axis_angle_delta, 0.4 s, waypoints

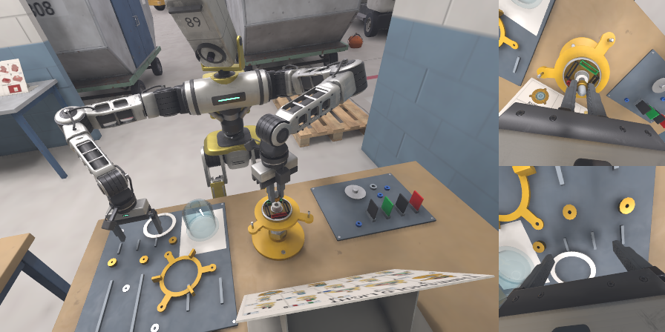R 395 -358 51, 9 1 -100, 0 -100 -1, 110. L 466 76 186, 0 0 -100, -36 93 0, 19. Base. Camera 928 -24 676, -78 6 -63, 16 98 -10

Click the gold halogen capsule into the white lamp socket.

left position: 0.0 0.0 -1.9; gripper: 0.0
base: 0.0 0.0 0.0
